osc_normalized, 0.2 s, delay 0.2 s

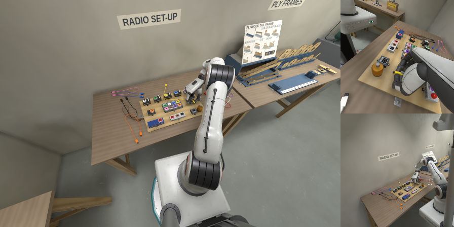R 550 -193 18, -31 -3 -95, -10 99 0, 0, tips 24 54 154, 27 79 156, 9 64 89, -14 61 79, -31 59 72. Base. Camera 13 137 715, 57 -14 -81, -25 -97 0

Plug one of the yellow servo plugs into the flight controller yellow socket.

[-0.002, -0.004, -0.017, 0.000, 0.000, 0.000, 1.00, 0.000, 0.000, 0.000, 0.000, 0.000, 0.000, 0.000, 0.000, 0.000, 0.000, 0.000, 0.000, 0.000, 0.000, 0.000, 0.000, 0.000, 0.000]
